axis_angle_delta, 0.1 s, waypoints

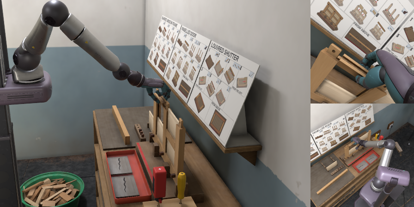R 631 -218 1090, 39 0 -92, 92 0 39, 19, tips 16 31 125, 23 66 124, 3 65 123, -10 40 66, -22 39 59. Camera 156 -1708 1653, 27 90 -35, 96 -28 3

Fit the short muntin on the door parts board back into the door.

position: 0.4 -0.1 -0.3; rotation: 0.03 1.00 0.00 16.3; gripper: 0.4; thumb: 0.1 1.3 -0.3; index: -0.1 -0.6 -0.2; middle: 0.0 -0.6 -0.2; ring: 0.0 0.0 0.0; little: 0.0 0.0 0.0
